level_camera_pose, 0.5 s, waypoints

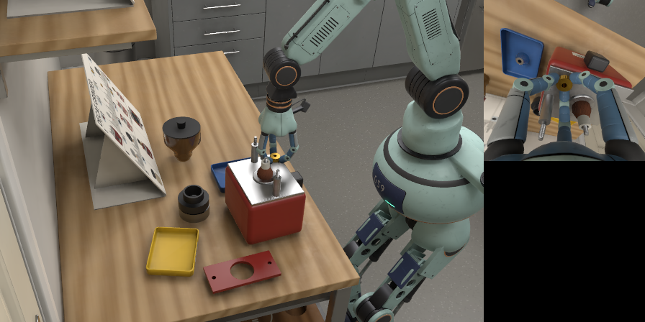R 102 848 1115, 0 100 1, 15 1 -99, 20, tips 0 -18 147, 16 9 146, -15 9 146. Base. Camera 1002, 1 61 79, 100 -2 0
R526712529500600501515501401020t500500500i500500500m500500500 B500500500

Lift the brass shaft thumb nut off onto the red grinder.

R526712529500600501515501401022t500498500i502501500m498501500
